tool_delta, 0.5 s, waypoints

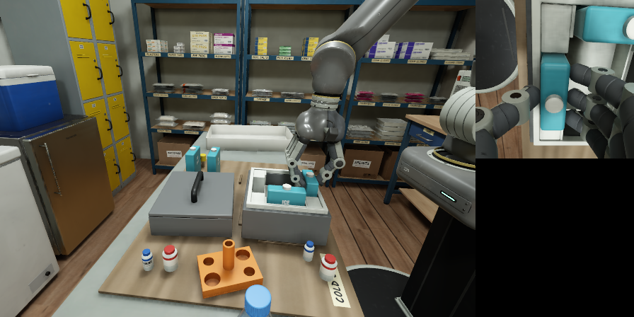R 192 281 553, -5 100 -2, -99 -5 11, 28, tips 0 -28 176, 30 24 178, 0 24 178, -30 24 178. Base. Camera 418, 1 39 92, 100 -2 0

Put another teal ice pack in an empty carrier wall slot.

R501500490501500500512t500496500i500507500m500507500r500507500 B500500499
